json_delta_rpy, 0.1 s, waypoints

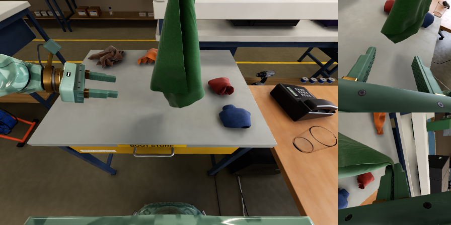R 512 -39 1231, 79 0 -62, 62 0 79, 2. L 488 176 975, 29 -86 -42, -95 -31 -2, 60. Base. Head 0 54. Camera 187 0 1253, 58 0 -81, 0 -100 0

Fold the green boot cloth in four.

{"right": {"position": {"x": -0.2, "y": 0.0, "z": -0.7}, "grip": 0.01}, "left": {"position": {"x": 0.9, "y": 0.7, "z": -0.9}}}
